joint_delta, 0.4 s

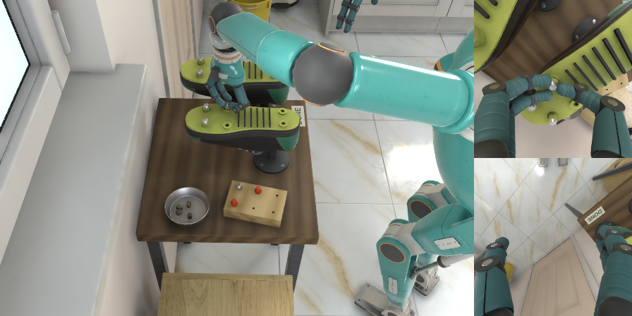R joints 115 44 -64 104 103 -100 -2, 420 -16 260, 0 0 -100, 0 100 0, 126, tips 0 -75 146, 12 74 147, -12 74 147. L joints -54 137 65 84 -66 74 -163, 513 381 165, 0 1 -100, -99 11 0, 5, tips 0 13 130, 12 -10 131, -12 -8 131. Torso joints 424. Base. Camera -38 994 971, 41 -48 -77, -76 -65 1

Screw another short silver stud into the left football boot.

L502502497499502499519507t500504500i500496500m500496500 B500500500
